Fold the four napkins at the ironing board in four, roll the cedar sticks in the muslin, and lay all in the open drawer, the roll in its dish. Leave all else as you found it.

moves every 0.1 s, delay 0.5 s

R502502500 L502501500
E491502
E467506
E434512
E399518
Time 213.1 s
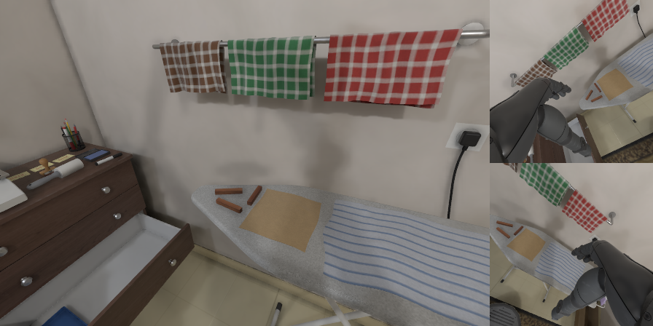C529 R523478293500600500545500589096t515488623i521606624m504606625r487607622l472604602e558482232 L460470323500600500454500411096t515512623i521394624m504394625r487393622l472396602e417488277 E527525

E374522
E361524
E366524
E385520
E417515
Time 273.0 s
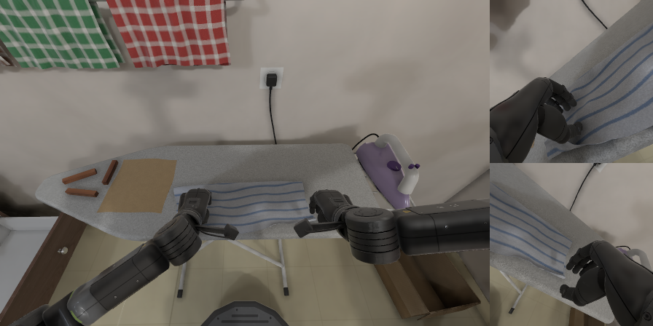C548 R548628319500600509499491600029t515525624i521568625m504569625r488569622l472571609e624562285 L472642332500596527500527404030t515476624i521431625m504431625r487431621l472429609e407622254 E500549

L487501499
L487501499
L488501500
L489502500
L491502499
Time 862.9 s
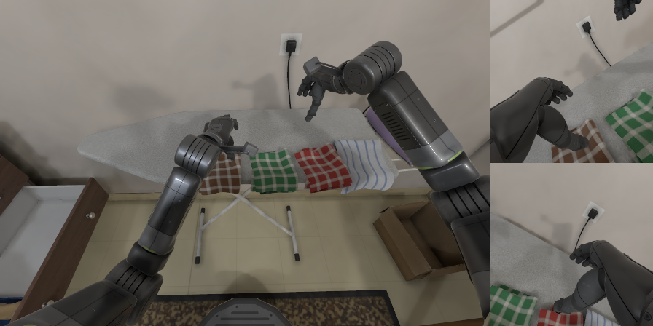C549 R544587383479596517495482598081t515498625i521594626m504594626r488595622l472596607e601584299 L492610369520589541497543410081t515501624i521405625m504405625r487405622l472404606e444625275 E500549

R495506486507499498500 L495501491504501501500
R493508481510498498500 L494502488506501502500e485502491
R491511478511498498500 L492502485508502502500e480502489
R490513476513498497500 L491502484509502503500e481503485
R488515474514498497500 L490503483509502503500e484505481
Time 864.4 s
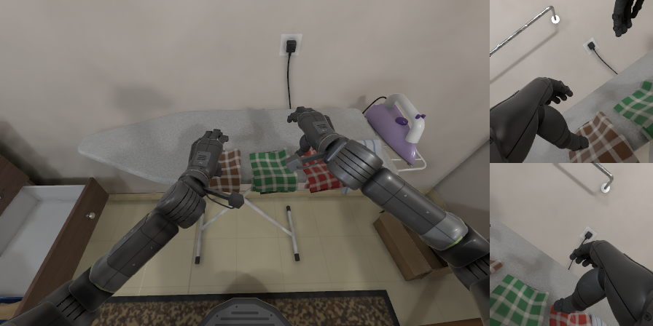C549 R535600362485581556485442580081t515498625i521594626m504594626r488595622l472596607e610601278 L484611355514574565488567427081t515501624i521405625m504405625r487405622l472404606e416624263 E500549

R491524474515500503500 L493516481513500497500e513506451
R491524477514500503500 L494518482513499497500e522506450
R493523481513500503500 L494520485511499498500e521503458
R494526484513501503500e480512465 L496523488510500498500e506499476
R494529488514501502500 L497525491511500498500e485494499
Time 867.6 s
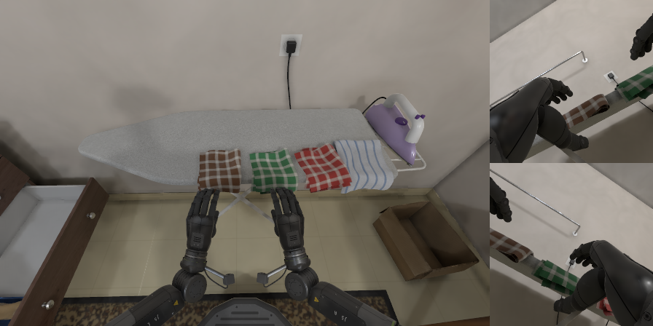C549 R524643338478521595495402520081t515498625i521594626m504594625r488595622l472596607e591627243 L479643337519520596496598480081t515501624i521405625m504405625r487405622l472404606e417628237 E500549

R500502513 L503498514
R500501513 L502499514
R500501514 L501500514e505501506
R500501516 L501501515
R500502516 L500501516
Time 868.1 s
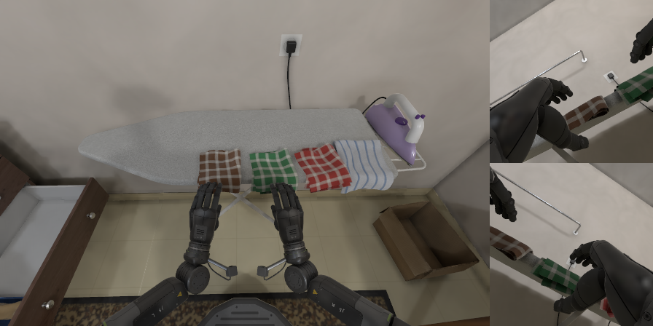C549 R524643342478521595495402520081t515498625i521594626m504594625r488595622l472596607e590627245 L481641342519520596496598480081t515501624i521405625m504405625r487405622l472404606e418629240 E500549

R500501517 L500501517
R500502517 L500502517499500501500
R500501516 L500501516
R500501513 L499501513
R500499509 L499500509
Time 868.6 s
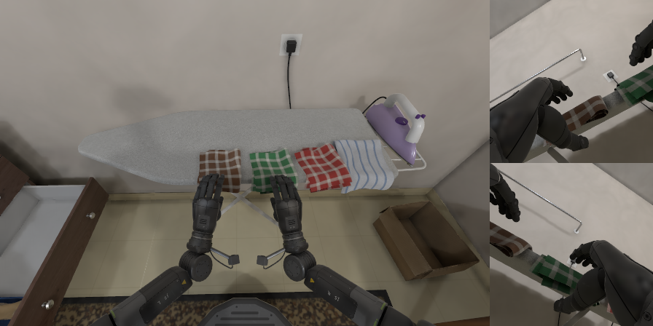C549 R524643349478521595495402520081t515498625i521594626m504594625r488595622l472596607e588627250 L482640349519521596496598480081t515501624i521405625m504405625r487405622l472404606e421630245 E500549

R500496505 L500499505
R500491502 L500497502
R500487501 L500495501
R500488497 L500495497
R500490494 L500494494
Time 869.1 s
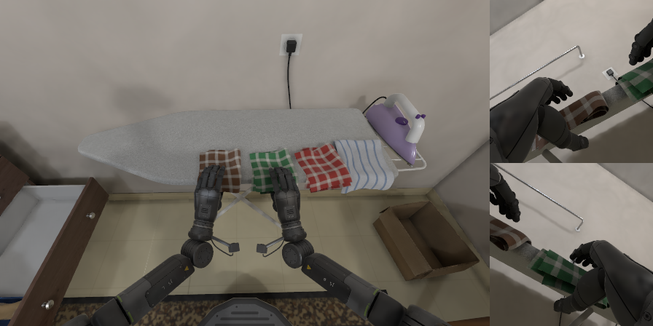C549 R524643357478521595495402520081t515498625i521594626m504594625r488595622l472596607e586627255 L482640356519521596495598479081t515501624i521405625m504405625r487405622l472404606e423629250 E500549

R500493491 L500494490
R500493490 L500493489
R500492491 L500492491
R500492493 L500492494
R500493496 L500493497
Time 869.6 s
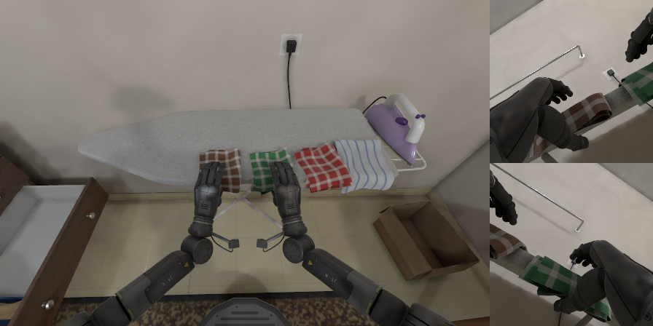C549 R524638358478521595495402520081t515498625i521594626m504594625r488595622l472596607e587626255 L482638357519521596495598479081t515501624i521405625m504405625r487405622l472404606e422629251 E500549

R500495498 L500495499
L500498500
L500500500
hold
hold
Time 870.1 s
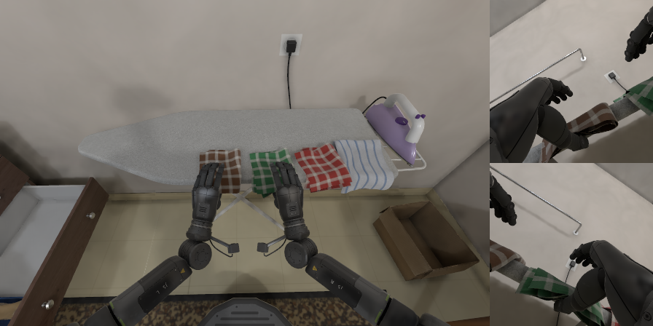C549 R524633354478521595495402520081t515498625i521594626m504594625r488595622l472596607e590626251 L482634353519521596495598479081t515501624i521405625m504405625r487405622l472404606e420629247 E500549

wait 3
L500501500
R500501500
hold
hold
L500502500
hold
Rt500504500i500496500m500495500r500496500l500496502 Lt500495500i500505500m500505500r500505500l500504502
hold
Rt500504500m500495500r500496500 Lt500495500m500505500r500505500
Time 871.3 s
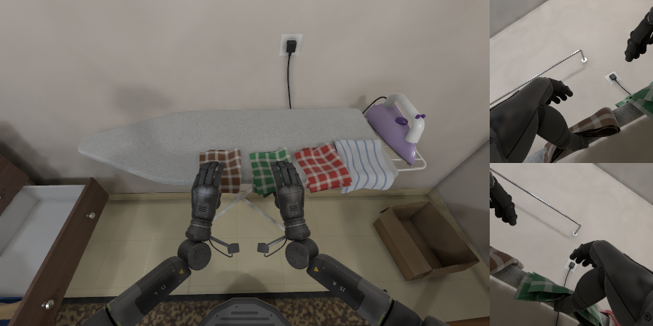C549 R524632353478521595495402520081t515498625i521594626m504594625r488595622l472596607e590626250 L482632352519521596495598479081t515501624i521405625m504405625r487405622l472404606e420629246 E500549

Rt500504500i500496500m500495500r500496500l501497501 Lt500495500i500505500m500505500r500505500l500504501
Ri500496500m500495500r500496500l501493501 Lt500495500i500505500m500505500r500505500l500505501
Rt500504500i500496500m500495500r500496500 Li500505500m500505500r500505500l500507501
Rt500504500i500496500m500495500r500496500l500495500 Lt500496500i500505500m500505500r500505500l500506500
Ri500496500m500495500r500495500l499496500 Lt500496500i500505500m500505500r500505500l500505500
Rt500504500i500496500m500495500r500495500l500495500 Lt500496500i500505500m500505500r500505500l500505500
Rt500504500i500496500m500495500r500495500l500495500 Lt500496500i500505500m500505500r500505500l500506500
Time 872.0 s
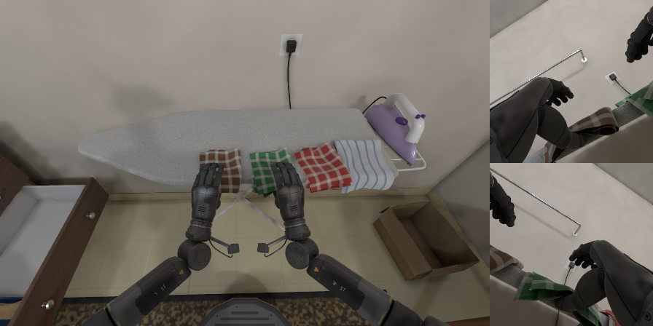C549 R524632353478521595495402520070t515504625i521589626m504588626r488590622l472591609e591626250 L482632352519521596495598479068t515495624i521412625m504412625r487412622l472410609e420629246 E500549

Rt500504500i500495500m500495500r500495500l500495500 Lt500496500i500505500m500505500r500505500l500506500
Rt500504500i500495500m500495500r500495500l500495500 Lt500496500i500505500m500505500r500505500l500505500
Rt500504500i500495500m500495500r500495500l500495500 Lt500496500i500505500m500505500r500505500l500506500
Rt500504500i500495500m500495500r500495500l500495500 Lt500496500i500505500m500505500r500505500l500506500
Rt500505500i500494500m500494500r500495500l500495500 Lt500495500i500505500m500505500r500505500l500505500
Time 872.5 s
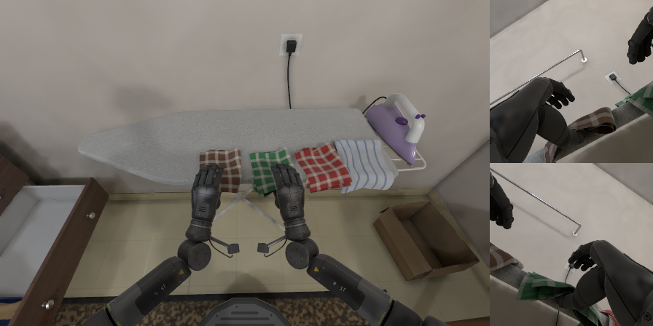C549 R524632353478521595495402520058t515509625i521583626m504580626r488583622l473581609e591626250 L482632352519521596495598479055t515489624i521420625m504420625r487419622l472419609e420629246 E500549

Rt500505500i500494500m500494500r500495500l500495500 Lt500495500i500505500m500505500r500505500l500505500
Rt500505500i500494500m500494500r500494500l500495500 Lt500495500i500505500m500505500r500505500l500505500
Rt500505500i500494500m500494500r500494500l500495500 Lt500495500i500505500m500505500r500505500l501505500
Rt500506500i500494500m500494500r500494500l500495500 Lt500495500i500505500m500505500r500505500l501505500
Rt500506500i500494500m500494500r500494500l500495500 Lt500495500i500505500m500505500r500505500l500505500
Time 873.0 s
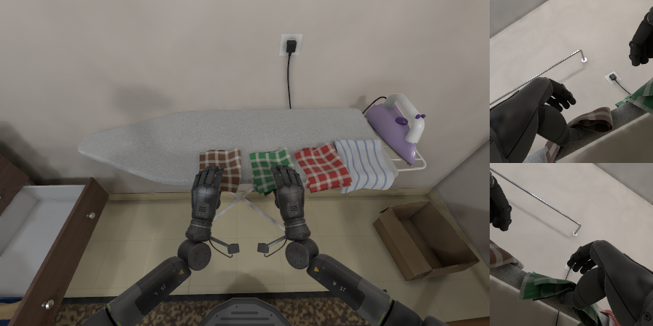C549 R524632353478521595495402520045t515514625i521576626m504572626r488575622l472574609e591626250 L482632352519521596495598479041t515483624i521427625m504427625r487427622l472428609e420629246 E500549

Rt500506500i500494500m500494500r500494500l500495500 Lt500495500i500505500m500505500r500505500l500505500
Rt500506500i500494500m500494500r500494500l500495500 Lt500495500i500506500m500505500r500505500l500505500
Rt500506500i500494500m500494500r500494500l500495500 Lt500495500i500506500m500505500r500505500l500505500
Rt500506500i500493500m500494500r500494500l500495500 Lt500494500i500506500m500505500r500505500l500505500
Rt500506500i500493500m500494500r500494500l500495500 Lt500494500i500506500m500505500r500505500l500505500
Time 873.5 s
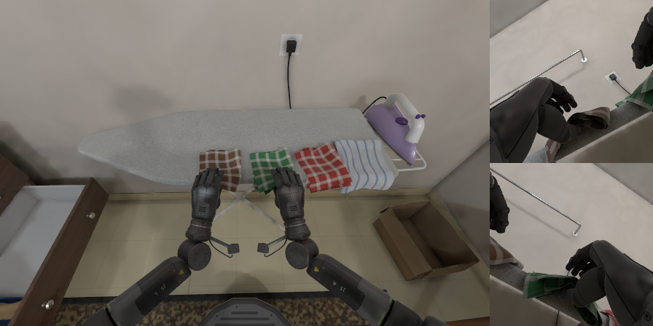C549 R524632353478521595495402520028t515522625i521566626m504563626r488567622l472566609e591626250 L482632352519521596495598479027t515476625i521435626m504435625r487435622l473436609e420629246 E500549

Rt500507499i500493499m500494499r500494500l500495500 Lt500494500i500506500m500505500r500505500l500505500
Rt500507499i500493499m500494499r500494500l500495500 Lt500494500i500506500m500505500r500505500l500505500
Rt499507500i500494499m500495500r500494499l501494500 Lt500494500i500506499m500505500r500505500l500505500
Ri500495499r500494499l501494500 Lt500494500i500506499m500505500r500506500
Rt500507500 Lt500493499m500506499r500506500
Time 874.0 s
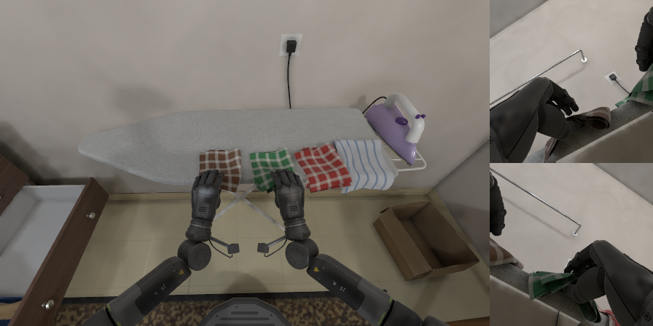C549 R524632353478521595495402520010t515530625i521557626m504554626r488557622l472558609e591626250 L482632352519521596495598479011t515469625i521443626m504443625r487442622l472443609e420629246 E500549

Rt500508498m500497498 Li500503499m500502499
Rt501514496i499492497m500495497 Lt500488497i499506498m500504498
Rt501519493i499489496m500494496 Lt501483494i499509496m500505497
Rt501520493 Lt501480493i499511496m501506497
R499502500m501493496 L500502500
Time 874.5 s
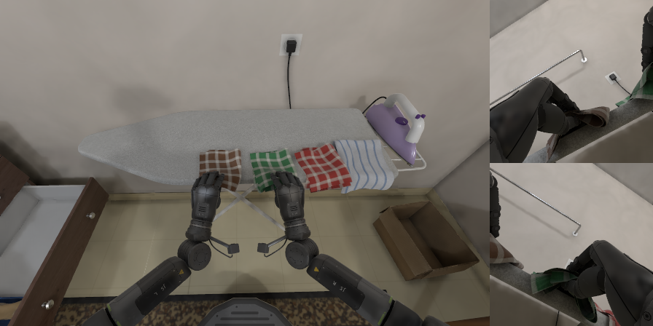C549 R524632353478521595495402520000t515534626i521551626m504549627r488548621l472550609e591626250 L482632352519521596495598479000t515464626i521449626m504449626r487450622l472450609e420629246 E500549

Rm501493497
R500503500i497490496 L500503500
R500503500 L500503500t501480493
R500503500 L500503500
R500503500 L500503500
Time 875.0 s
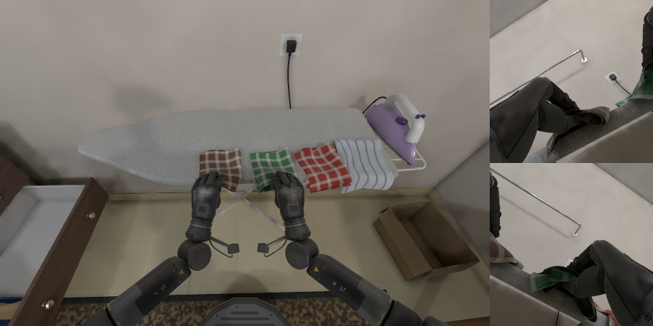C549 R524632353478521595495402520000t515535626i523550626m503549626r488547621l473548609e591626250 L482632352519521596495598479000t515463625i522448626m504449626r487453622l472451609e420629246 E500549

R500504500 L499503500
L499503500
R500503500 L500503500
L500503500500500499500
R500503500 L500503500e503501497
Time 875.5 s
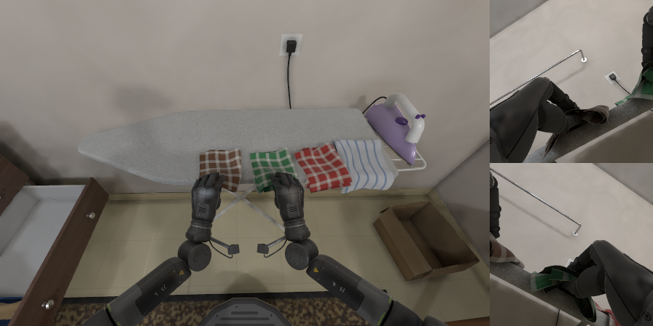C549 R524632352478521595495402520000t515535626i521550626m503549627r488547621l473548609e590626250 L482632352519521596495598479000t516463626i523449626m505449626r487453622l472451609e420629246 E500549

R500503500
R500503500 L500503499
R500503500 L499503500
R500503500 L499504500
R500503500 L500503500
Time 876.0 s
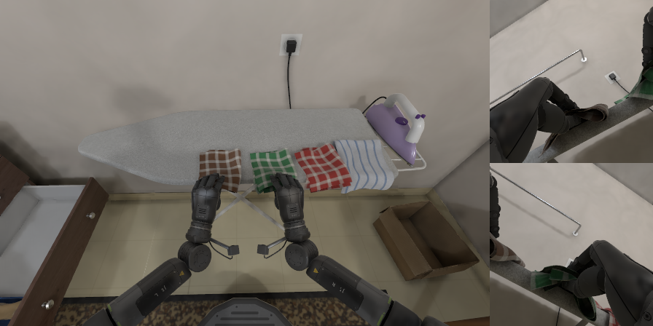C549 R524633352478521595495402520000t515535626i521550626m503549627r488547621l473548609e590626250 L482633352519521596496598479000t516463626i523449626m505449626r487453622l472451609e420629246 E500549

R500503500 L500503500
R500503500 L500503500
R499503500 L500503500
R499503500 L500503500501500500500
R500503500 L500503500
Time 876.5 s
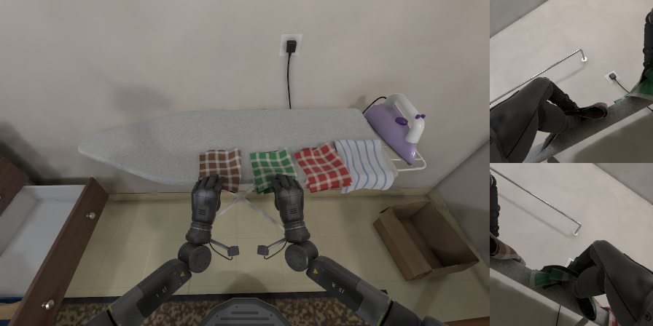C549 R524634352478521595495402520000t515535626i521550626m503549627r488547621l473548609e590626250 L482634351519521596496598479000t516463626i523449626m505449626r487453622l472451609e420629245 E500549

R500503500 L500503500
R500504500 L500503500
L500503499
R500503500500500501500
Ri499489496e499501496
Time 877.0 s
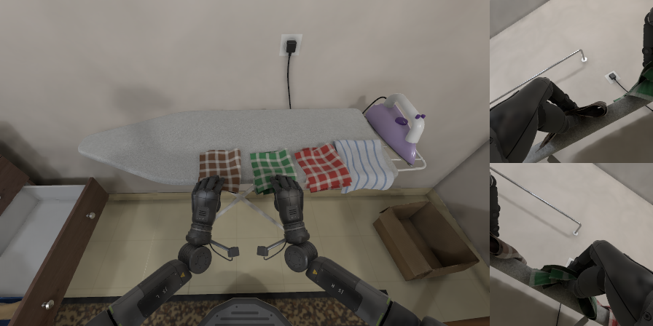C549 R524635352478521595495402520000t515535626i521550626m503549627r488547621l473548609e590626250 L482635351519520596496598480000t516463626i523449626m505449626r487453622l472451609e420629245 E500549

L499502501
hold
hold
L500502500
hold
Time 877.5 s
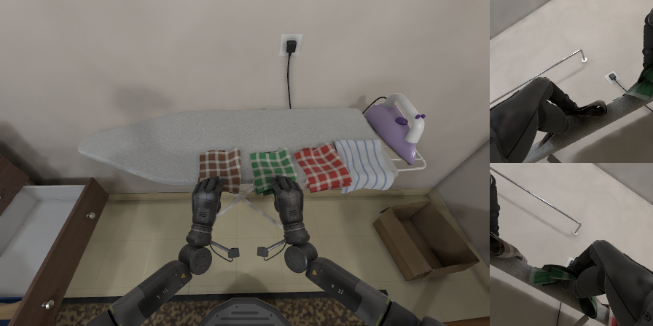C549 R524636351478520595496402520000t515535626i521550626m503549627r488547621l473548609e590626250 L482635351519520596496598480000t516463626i523449626m505449626r487453622l472451609e420629245 E500549

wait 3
R500498501498500500500 L500498501498500500500
R500494501497500500500 L500494501497500500500
R500488501496500499500 L499488502496500500500
R500485502495500499500 L499485503495500500500
R501483504493500500500 L499482505493500500500
R501481505492500500500 L500481505492500500500
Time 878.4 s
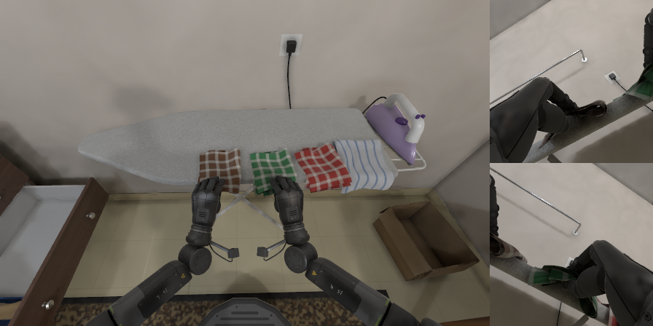C549 R524635351478521595496402520000t515535626i522550625m503549627r488547621l473548609e589627250 L482636351519520596496598480000t516463626i523449626m505449626r487453622l472451609e420629245 E500549

R500480506492500500500 L500480506492500500500m500507497
R500480507492500500500 L500480507492500500500
R500481508492500500500 L499480509492500499500e529507486
R500481509492500500500 L498481509492500499500e526506493
R500481511492500500500 L498480511492500500500e507502509
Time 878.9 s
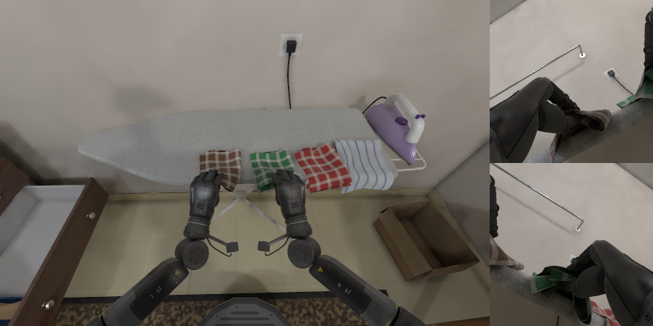C549 R524628353478530593495405529000t515535626i522550625m503549627r488547621l473548609e591626247 L482628352519530594496596471000t516463626i523449626m505449626r487453622l472451609e420629242 E500549

R499481513492500500500 L499481512492500500500
R499482514492500500500 L499483514491500500500
R499484515491500499500 L499485514491500500500
R499485514491500499500 L499485514491500501500
R500484514492500500500 L499485513492500500500
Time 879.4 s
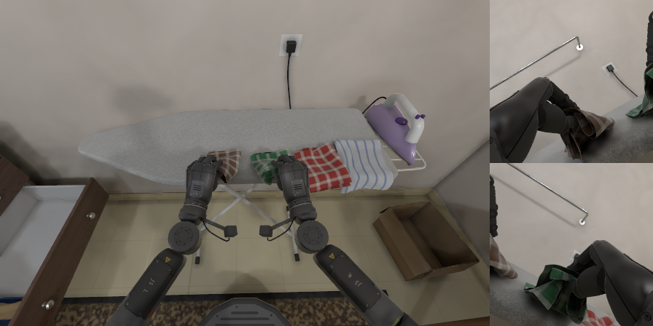C549 R524618356478543588495410543000t515535626i522550625m503549627r488547621l473548609e586628243 L481618356519542588497590457000t516463626i523449626m504449627r487453622l472451609e430632236 E500549

R500485513492500500500 L498485514493500500500
R500485514493500500500 L499486514493500500500
R500484515494500500500 L499484515493500500500
R500485516494500500500 L499484515493500500500
R500485515493500500500 L498484516494500500500
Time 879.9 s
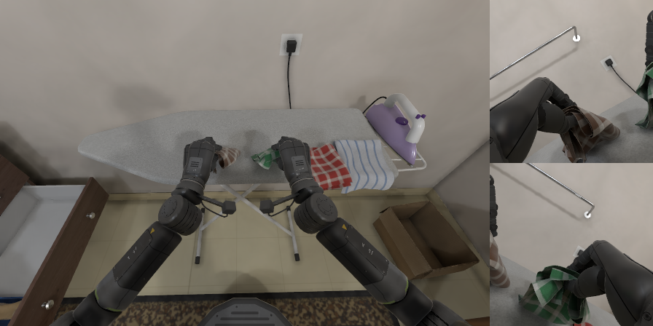C549 R524609362479555581495417555000t515535626i522550625m503549627r488547621l473548609e591624256 L481609362519555581497583445000t516463626i523449626m504449627r487453622l472451609e421628251 E500549

R500485515493500500500 L498485515494500500500
R500484514494500500500 L499485514494500500500
R500483514494500500500 L499484514494500500500e497482528
R499483513495500500500 L499483513494500500500
R499483512495500500500 L498482512495500500500
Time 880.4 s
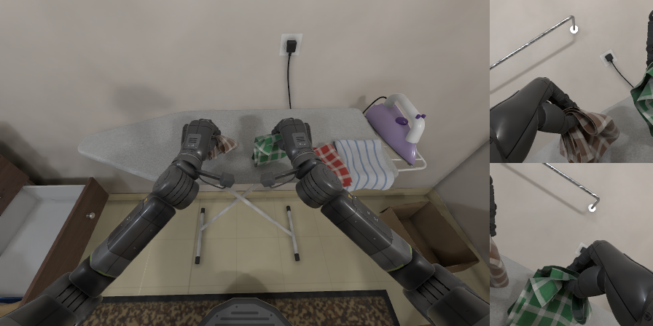C549 R524601370479564574495424565000t515535626i522549625m503549627r488547621l473548609e594618271 L480601369519564574497576435000t516463626i523449626m504449627r487453622l472451609e416622267 E500549

R499485510496500500500 L498484511496500500500
R500485509496500500500 L498485510496500500500
R500488507497500500500 L498488507497500500500
R501491505498500500500e501488512 L499492504498500500500
L499496501
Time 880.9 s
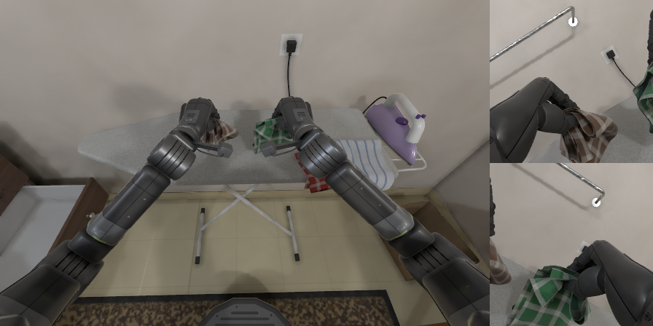C549 R524593377478572566494431572000t515535626i522549625m503549627r488547621l473548609e594610283 L479593376519572567497569427000t516463626i523449626m504449627r487453622l472451609e415614280 E500549

hold
hold
hold
hold
hold
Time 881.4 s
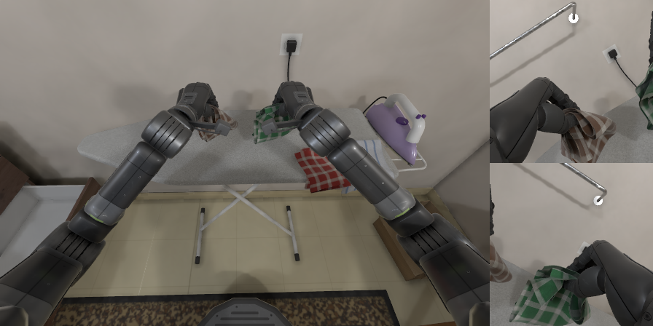C549 R524587381478575562494436576000t515535626i522549625m503549627r488547621l473548609e593604290 L479587380519576563497564423000t516463626i523449626m504449627r487453622l472451609e416609287 E500549

R500500499
R500500498
L500500498
R500500498
hold
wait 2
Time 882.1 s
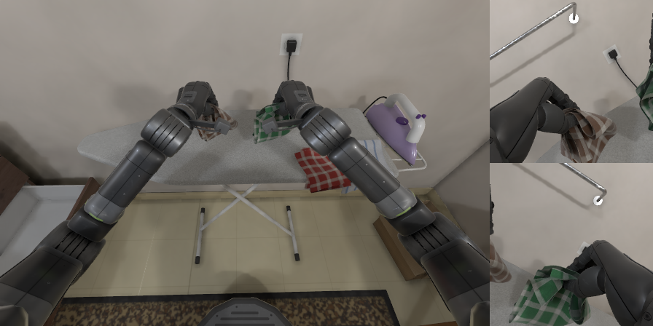C549 R524587381478575562494436576000t515535626i522549625m503549627r488547621l473548609e593603291 L479587380519575563497564424000t516463626i523449626m504449627r487453622l472451609e416608288 E500549

hold
B503503504
B508510513
B514518523
R496502502499500499500 B520526533
R494502502 L495503502499500499500 B526533542
B531540552
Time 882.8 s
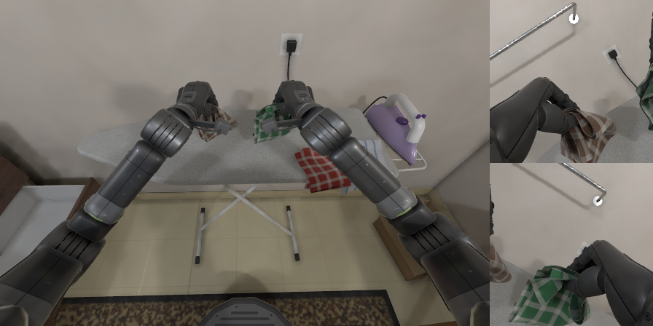C549 R524587380478575562494435576000t515535626i522549625m503549627r488547621l473548609e593603291 L479587380519575563497564424000t516463626i523449626m504449627r487453622l472451609e416608288 E500549

B534546559
B537550564
B540555569
B541557572
L498500499 B542559574
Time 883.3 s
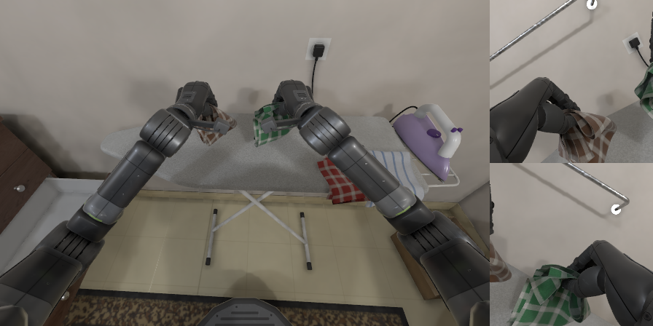C549 R523586381479576562494436576000t515535626i522549625m503549627r488547621l473548609e592603292 L478586380519575563497564424000t516463626i523449626m504449627r487453622l472451609e414608288 E500549

B542558574
B542558573
B541556571
B538552566
R500500498 B535547561
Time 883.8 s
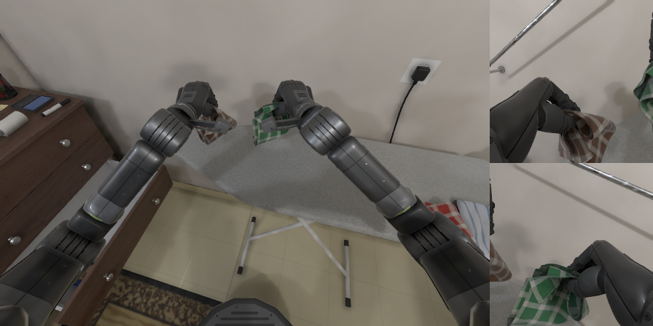C549 R523587380479576562494436577000t515535626i522549625m503549627r488547621l473548609e592603291 L478587380519576562497564423000t516463626i523449626m504449627r487453622l472451609e415608288 E500549

B532543555
B526536545
B521529536
B515521527
B509514518
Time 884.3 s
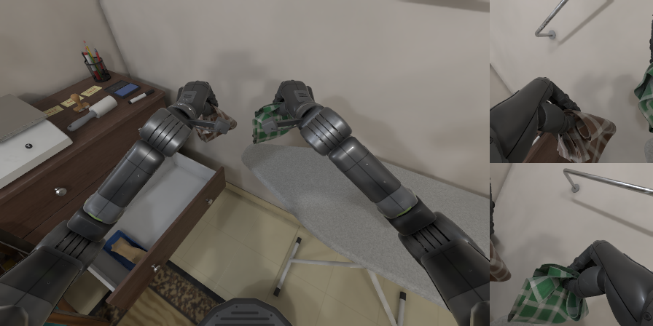C549 R524587380479576562494436577000t515535626i522549625m503549627r488547621l473548609e594603290 L479587379520576562497564423000t516463626i523449626m504449627r487453622l472451609e416608287 E500549

B503506508
B501501507
B503498515
B506498528
B508497540
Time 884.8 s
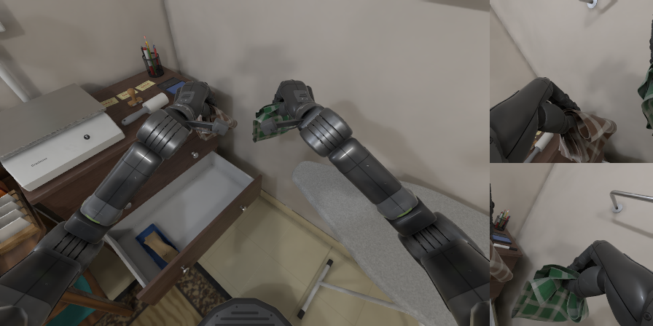C550 R523586378479576562494436577000t515535626i522549625m503549627r488547621l473548609e592603288 L478586377520576562497564423000t516463626i523449626m504449627r487453622l472451609e414608284 E500549

B510496550
B512495559
B514495567
B516494575
B517493579
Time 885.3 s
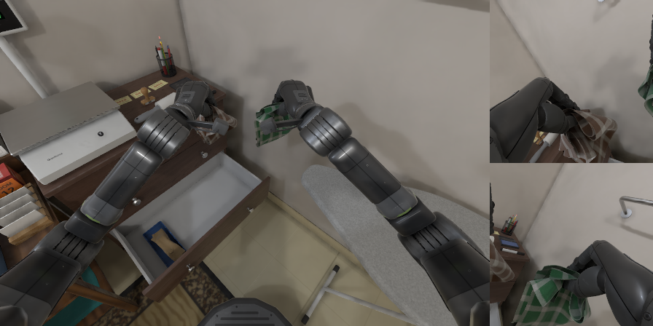C549 R522586379478576562494436577000t515535626i522549625m503549627r488547621l473548609e590603290 L477586378519576562497564423000t516463626i523449626m504449627r487453622l472451609e412608286 E500549

B517493582
B516494583
B516494583
B516494582
B516494577
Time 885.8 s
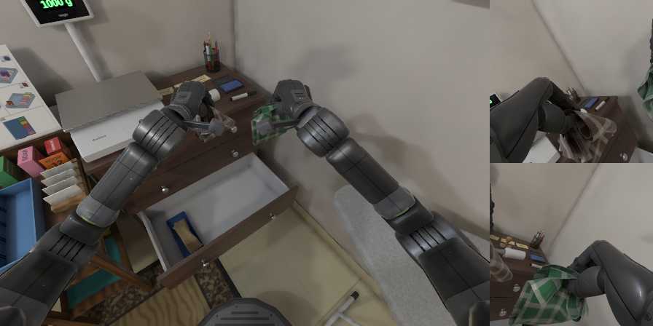C550 R521586377479576562494436577000t515535626i522549625m503549627r488547621l473548609e589603288 L476586377519576562497564423000t516463626i523449626m504449627r487453622l472451609e410608283 E500549

B514495572
B512495563
B511496555
B509497545
B507498534
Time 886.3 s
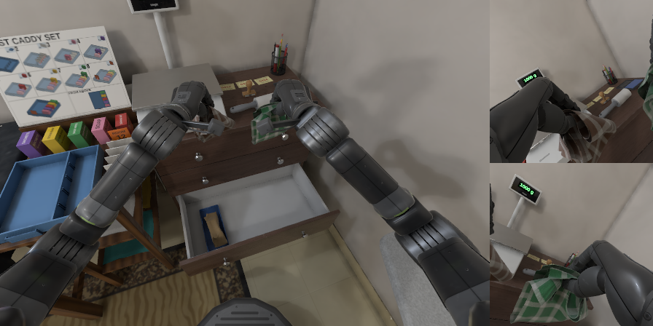C550 R521586377479576562494436577000t515535626i522549625m503549627r488547621l473548609e589603288 L476586376520576562497564423000t516463626i523449626m504449627r487453622l472451609e410608283 E500549

B504499522
B502500511
hold
hold
hold
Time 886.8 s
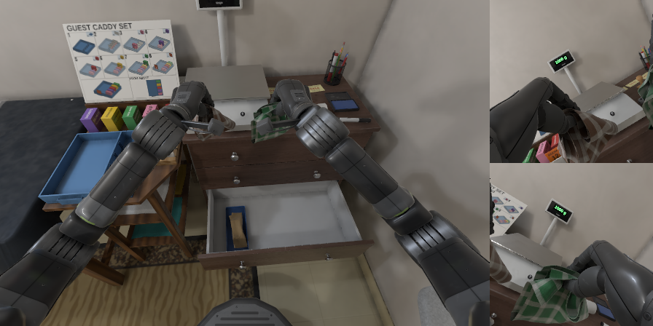C549 R520586378478576562494436576000t515535626i522549625m503549627r488547621l473548609e586603290 L475585377519576563496564423000t516463626i523449626m504449627r487453622l472451609e408608284 E500549

hold
hold
hold
hold
R498499498 L498500498
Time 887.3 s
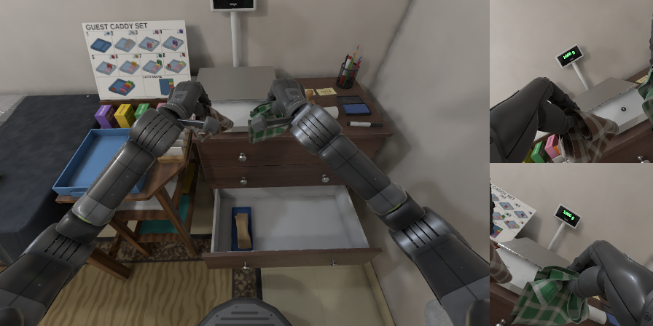C549 R518586380479576562494436577000t515535626i522549625m503549627r488547621l473548609e583602293 L473586379520576562497564423000t516463626i523449626m504449627r487453622l472451609e406607286 E500549

hold
hold
hold
hold
hold
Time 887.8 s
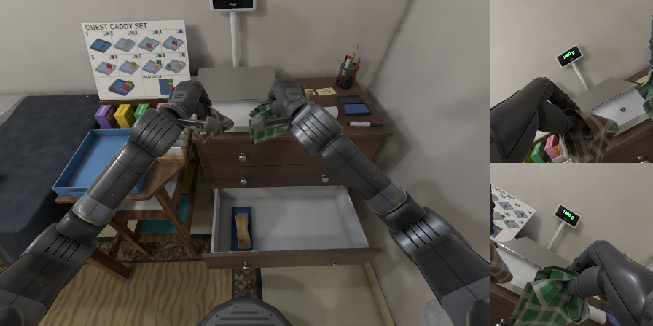C549 R518586380479576562494436577000t515535626i522549625m503549627r488547621l473548609e583602293 L473586379519576562497564423000t516463626i523449626m504449627r487453622l472451609e406607286 E500549

hold
hold
hold
hold
hold
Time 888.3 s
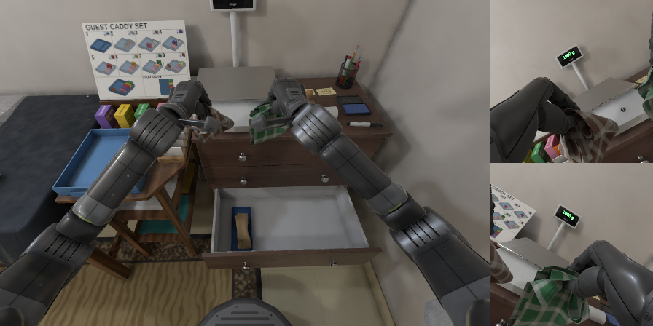C549 R518585380479576562494436577000t515535626i522549625m503549627r488547621l473548609e583602293 L473585379519576562497564423000t516463626i523449626m504449627r487453622l472451609e406607286 E500549

hold
hold
hold
hold
hold
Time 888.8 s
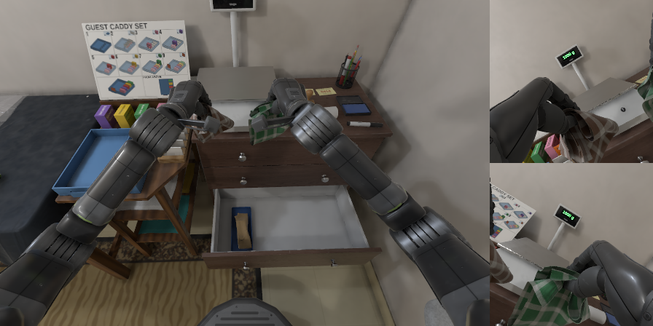C549 R518585380479576562494436577000t515535626i522549625m503549627r488547621l473548609e583602293 L473585379519576562497564423000t516463626i523449626m504449627r487453622l472451609e406607286 E500549

hold
R498501500
Re503511488
Re491521484
Re484526481
Re482524482
Re481522483
Re489515486
hold
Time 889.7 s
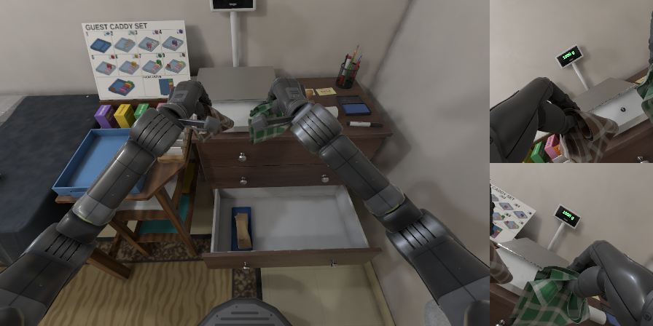C549 R517585380478576562494436577000t515535626i522549625m503549627r488547621l473548609e581604293 L473585379519576562497564423000t516463626i523449626m504449627r487453622l472451609e406607286 E500549

R499501499
hold
hold
hold
hold
